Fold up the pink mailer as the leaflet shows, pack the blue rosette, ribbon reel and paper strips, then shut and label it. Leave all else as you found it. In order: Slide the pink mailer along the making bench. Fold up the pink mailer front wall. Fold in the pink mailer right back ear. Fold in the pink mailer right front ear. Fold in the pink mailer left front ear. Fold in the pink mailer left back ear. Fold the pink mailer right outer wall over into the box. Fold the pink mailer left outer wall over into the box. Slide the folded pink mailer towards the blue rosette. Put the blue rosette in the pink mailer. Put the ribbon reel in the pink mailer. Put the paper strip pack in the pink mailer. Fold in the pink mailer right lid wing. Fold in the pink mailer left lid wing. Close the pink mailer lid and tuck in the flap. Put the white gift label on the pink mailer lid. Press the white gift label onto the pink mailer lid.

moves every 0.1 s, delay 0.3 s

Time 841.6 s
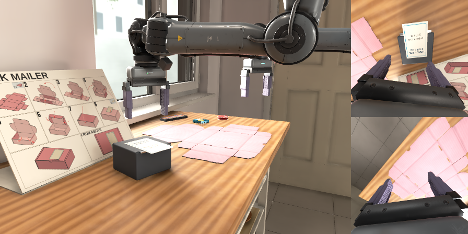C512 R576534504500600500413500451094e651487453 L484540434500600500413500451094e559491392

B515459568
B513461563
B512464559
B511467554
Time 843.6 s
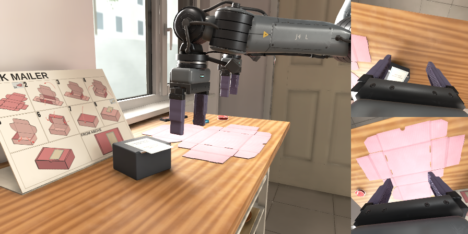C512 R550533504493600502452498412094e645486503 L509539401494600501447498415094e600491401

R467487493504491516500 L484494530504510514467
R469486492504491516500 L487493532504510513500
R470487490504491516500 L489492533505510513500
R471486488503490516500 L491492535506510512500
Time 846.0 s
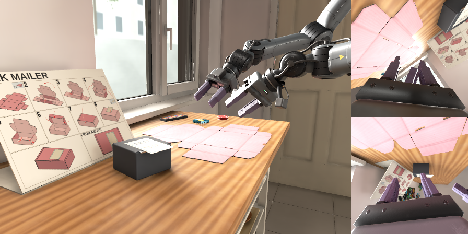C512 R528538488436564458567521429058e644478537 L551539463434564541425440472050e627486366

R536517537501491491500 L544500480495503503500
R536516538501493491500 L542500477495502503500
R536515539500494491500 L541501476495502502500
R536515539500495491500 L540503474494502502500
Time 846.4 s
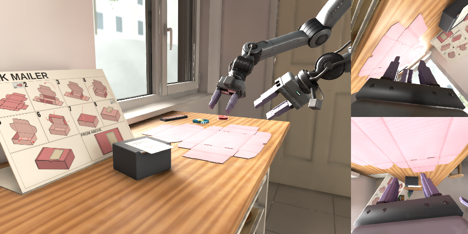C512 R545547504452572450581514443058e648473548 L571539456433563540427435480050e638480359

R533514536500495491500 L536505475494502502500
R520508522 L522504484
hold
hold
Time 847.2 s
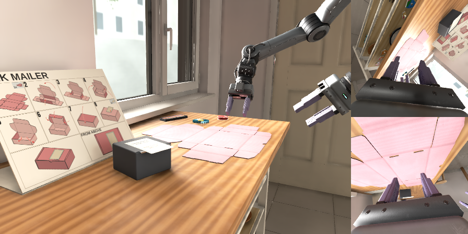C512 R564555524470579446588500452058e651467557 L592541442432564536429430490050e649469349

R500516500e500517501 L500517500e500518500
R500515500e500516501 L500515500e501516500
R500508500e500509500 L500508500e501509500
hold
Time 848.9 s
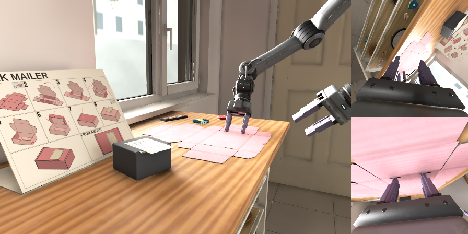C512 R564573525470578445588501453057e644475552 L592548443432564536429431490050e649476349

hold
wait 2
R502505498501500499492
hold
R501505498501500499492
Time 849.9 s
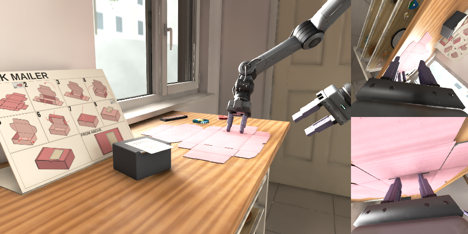C512 R564573525471579445588500453045e643475551 L592548443432564537429431490050e649476349

R514500472 L500515505501512511500
R519500470 L500516505501513512500
R524500476 L500516507502513512500
R529500483 L500516508502513512500
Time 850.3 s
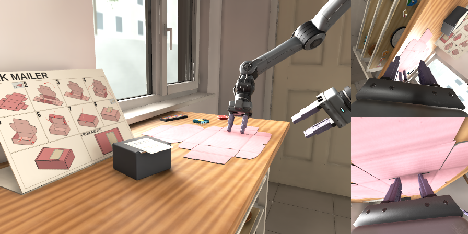C512 R565573522471579446588500453044e646476552 L592550444431560541432427493050e647477348

R525500490 L500517507502512512500
R512500496 L500517507502512512500
L500516508501513512500
L499516508501513511500
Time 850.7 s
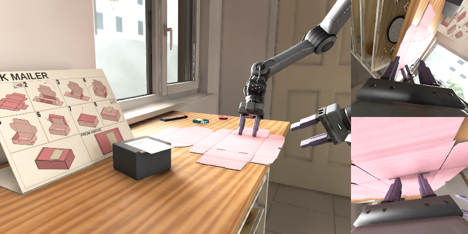C512 R575573512472579446588500453044e659480553 L592557447431546556447415504050e639480348

L497517510502512511500
L495518516502512511500
L490516521501509508500
L484512523
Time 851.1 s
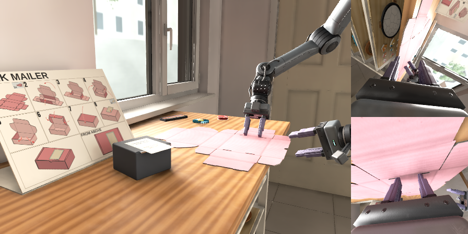C512 R578573511471579446588500453044e662480554 L592564450436532569464407510050e633484352

L487507518
L494503508499500500500
L499501501
hold
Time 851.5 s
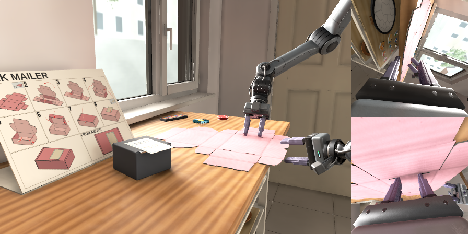C512 R578573511472579446588500453044e662480554 L588571458442523578477403512050e627491361

hold
hold
hold
hold
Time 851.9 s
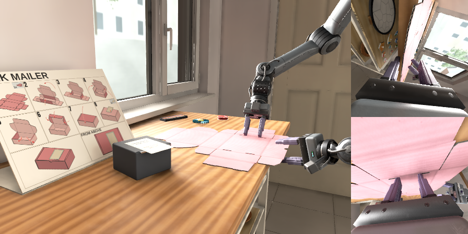C512 R578573511471579446588500453044e661480554 L586572461442524578477403512050e626492363

L500500500500500500460
L500500500500500500460
L500500500500500500460
L500500500500500500460
L500500500500500500470
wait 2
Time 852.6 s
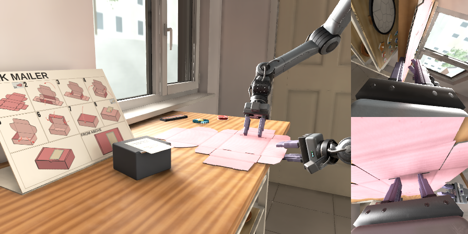C512 R578573511471579446588500453044e661480554 L586572460442524578477403513023e626492363

hold
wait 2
R500500500500500500510
R500500500500500500509
hold
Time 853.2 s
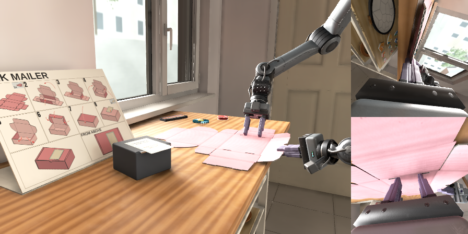C512 R578573511472579446588499453044e661480554 L586572460442523578478403512003e626492363

hold
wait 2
R504494505499501498500
R510483515498503494500
R512479521498505490500
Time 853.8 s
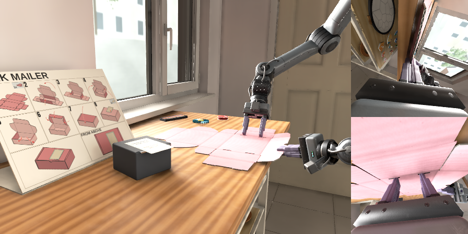C512 R578573511472579446588499453053e661480554 L586572460442523578478403512003e626492363

R511485518496507487500
R509492512495508485500 L503498498
R509494509495508484500 L509494494499501498500
R509494509495507484500 L515491492498500497500
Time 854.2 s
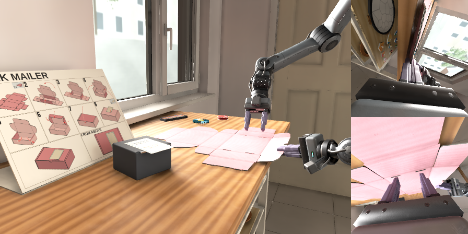C512 R582567516476580445586491449053e664477558 L586572461442523578478403512003e626492363

R509495509495507484500 L516490492498500497500
R509495510496508484500e483492503 L515490493499500497500
R509495510496508484500e482488506 L514490493499500497500
R509495510495508484500e480487506 L515490492499500497500
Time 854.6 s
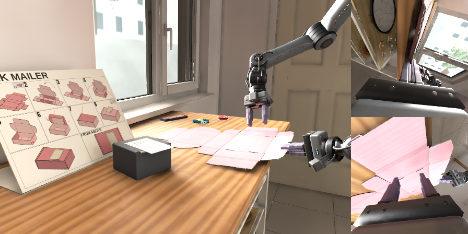C512 R586564521488580441574468441053e659475559 L589569459442525577476404513003e627490359

R508495509495508484500e479487505 L515490492499501497500
R508495508495508484500e478487503 L515490492499501497500
R508495508496507484500e476487499 L514489493499500498500
R507496507496507484500e474488496 L515490493499500497500
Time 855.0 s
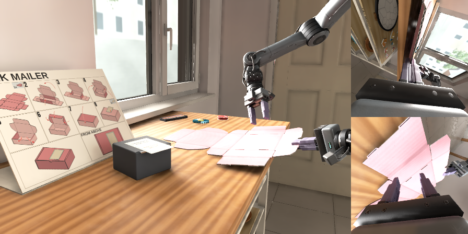C512 R590562525500577436556447436053e652470561 L596565455443529577472405515003e629486353

R506497505495508484500e471491491 L515490492499500497500
R505499503495508484500e468493485 L514490492499500498500
R505500501495508484500e463495476 L515490492499500497500
R503500499496507485500e463498469 L514490493499500497500
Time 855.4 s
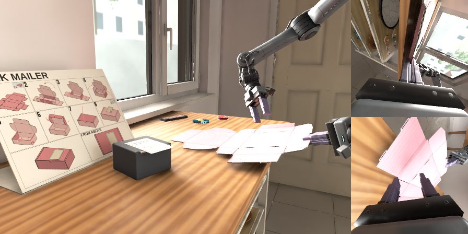C512 R593560529510571430533432435053e641465561 L603560452445532577468407517003e631482347

R500500499497507486500e472499473 L513491493499500498500
R500501499496507487500 L512492493499500498500
R502502498496507486500 L514491493499500497500
R502503496496508484500 L515490493499500497500
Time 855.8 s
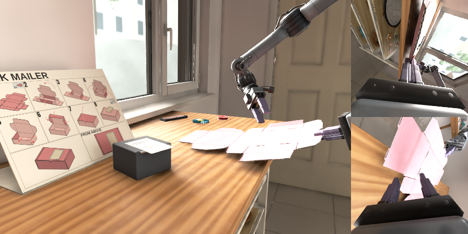C512 R595559530517562424507422438053e626463551 L609556449446536576465408518003e633478343

R502504495495508484500 L515490493499500497500
R501503495495508484500e505512491 L515490493499500497500
R500503495495508484500e507511494 L515490492499500497500
R500503496496508485500e509512496 L513490493499500498500
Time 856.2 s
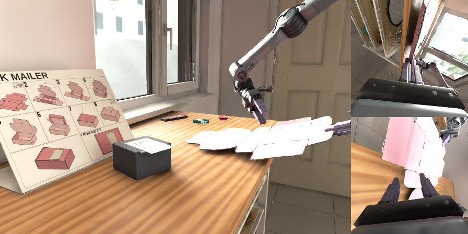C512 R595560529521554418483420443053e621464544 L615551445447539575462410520003e634474339

R501502498498505491500 L508495496
hold
hold
hold
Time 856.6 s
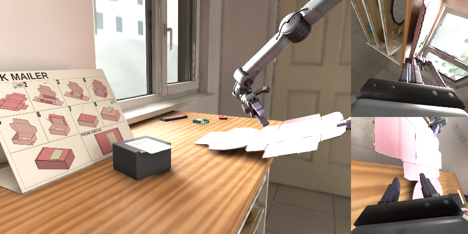C512 R595561526523542412458423452053e624470540 L621547442448542575459411521003e636470336

hold
hold
hold
R502504490e500498504
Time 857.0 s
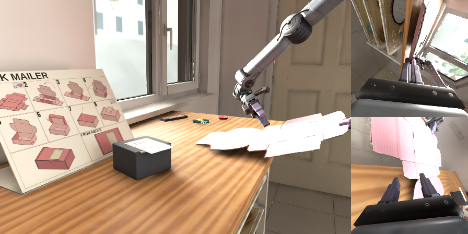C512 R595561526522541412456424453053e624470540 L622547442448542575459411521003e636470335

R505509480e500496506
R506511477e501499503
R504508479
R500499486
R497489494
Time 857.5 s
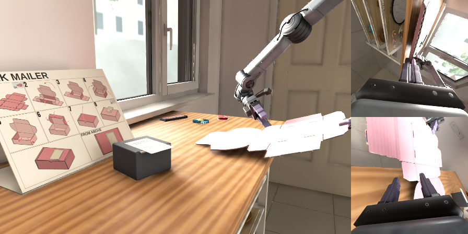C512 R596563522522541412456423453053e624469541 L622547442448542575459411521003e636470335

R495484499 L500500501500500499500
R495485498
R497491497
R499496498
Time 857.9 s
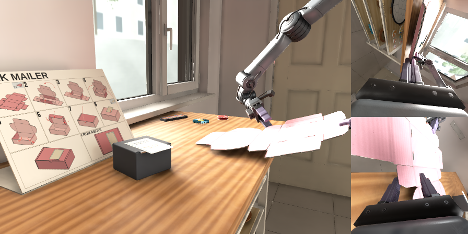C512 R597563516522541412456424453053e624467544 L622547442448542575459411521003e636470335

hold
R500500500 L500500500
R500500500499500500460
R500500500499500500460
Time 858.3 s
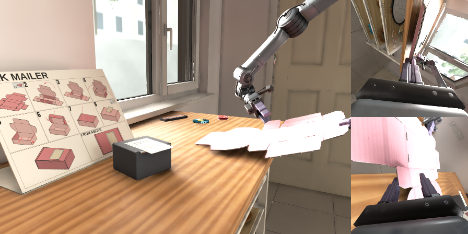C512 R595559515522541412456424453053e623463548 L622547442448542574459411521003e636470335

R500500500500500500460
L501500500499501500500
R500500500
R500500499500500500461
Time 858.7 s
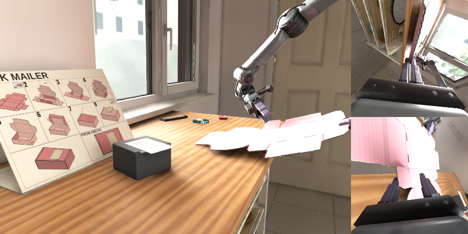C512 R595559515522541411456423454053e623463547 L622547442448542574459411521003e636470335

hold
R500500500
hold
hold
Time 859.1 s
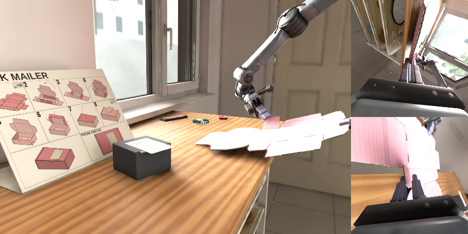C512 R595559515522541412456423453018e623463547 L622547442448542574459411521003e636470335

R499500500500500501500 L499501501
R496501501502500507500 L495504503499502497500
R493501503505501514500 L491508506498502495500
R492499505506500517500 L489509508497501495500
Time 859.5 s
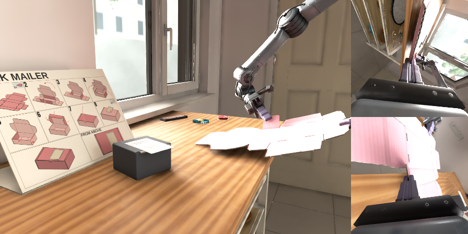C512 R595559515522541412456423453002e623463547 L622547442447542574459411521003e637470335

R491499506506500518500 L488509509497501495500
R492500504506500518500 L487509507497501494500
R492501503506500519500 L487509507498501494500
R493501503505500518500 L488510508498501495500
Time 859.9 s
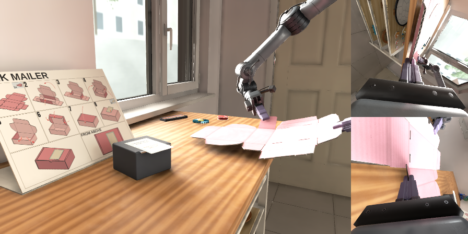C512 R593559517513551415471420447002e629460556 L618550444450547573454414524003e634471336

R493501504505499518500 L488510508497501495500
R493502503505499518500 L487509508497501494500
R494503503505499518500e520496511 L487509508497501494500
R494502502505498518500 L488509508497501494500
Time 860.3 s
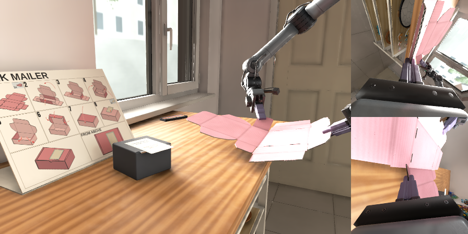C512 R589560519498561421493421440002e641458566 L612554446454553571448419527003e631473337

R494502503505497518500 L488508508497500493500
R494504503504497518500 L487508508497501493500
R494505503504497518500 L486509508497501493500
R494505502505496518500 L487509508497501494500
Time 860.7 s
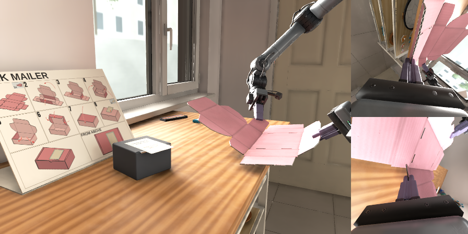C512 R586560521483565426514427433002e650456571 L607558449459560569442425531003e627476338

R495504502505496518500 L487508508497501494500
R495505502505496518500 L487509508496501493500
R495505502505496518500 L488508508496500493500
R498504501505495517500 L490505507497501493500
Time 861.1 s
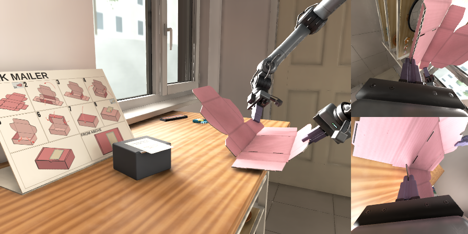C512 R584563523469564430535440429002e656458572 L601562452465566566435432534003e623478340

R501503499506495517500 L494502505497501493500
R503503497506495517500 L496500503497501493500
R505503496507495517500 L497498503497501492500
R505503496507495516500 L497498503496501492500
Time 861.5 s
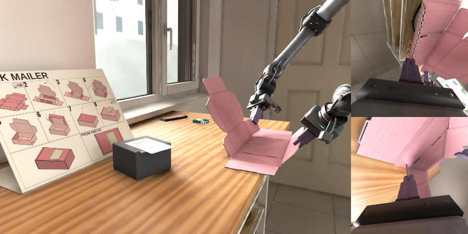C512 R582564524457560433554457427002e660460572 L597565455472573562429441538003e618480342

R505503497507494516500 L497498503496501492500
R505504497507494516500e503504498 L497498503497501492500
R505504497508494516500 L497498503497501492500
R505504497508494515500 L498499503497501492500
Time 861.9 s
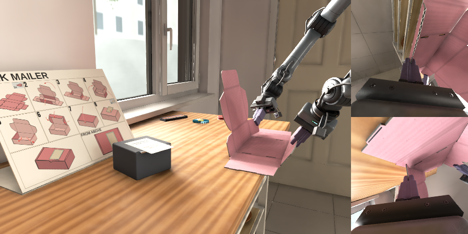C512 R584564523447555435567480428002e666461572 L595564455480579558423451541003e614481343

R504504497508495514500 L497499503496501493500
R503503498504498507500 L497499503496501493500
R500502498499501498500 L497499503497501493500
R499501499495503491500 L497499503497501493500
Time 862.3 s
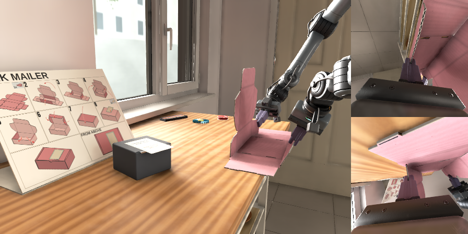C512 R586565523440549437574505433002e668463571 L594563456489584553418462543003e610481344

R498501499493505486500 L497499503497501493500
R497501499493506484500 L497499503497501493500
R497501499493507484500 L498500503496501493500
R497501499493507484500 L498500503496501493500
